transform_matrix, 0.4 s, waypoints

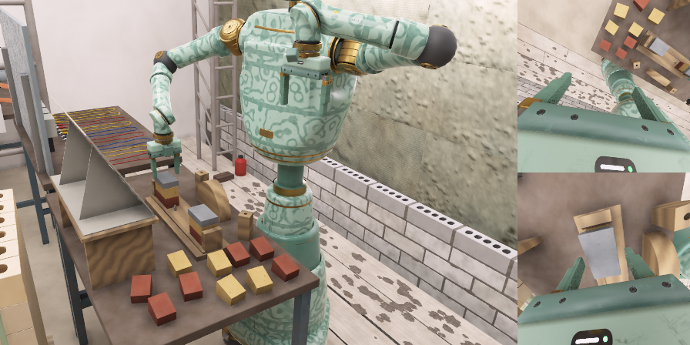R 324 -319 136, 1 0 -100, -97 26 -1, 73. L 317 263 504, 0 0 -100, 0 -100 0, 110. Base. Camera 1200 895 800, -69 -60 -41, -67 75 2
right matrix: -0.262 -0.965 0.009 0.324 -0.965 0.262 0.004 -0.319 -0.006 -0.007 -1.000 0.136; gripper: 0.073
left matrix: 1.000 0.000 0.005 0.317 0.000 -1.000 -0.002 0.263 0.005 0.002 -1.000 0.504; gripper: 0.110
base: 0.000 0.000 0.000

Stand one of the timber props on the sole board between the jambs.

right matrix: -0.218 -0.976 -0.002 0.249 -0.976 0.218 0.003 -0.311 -0.002 0.003 -1.000 0.151; gripper: 0.058
left matrix: 1.000 0.000 0.005 0.316 0.000 -1.000 -0.002 0.263 0.005 0.002 -1.000 0.504
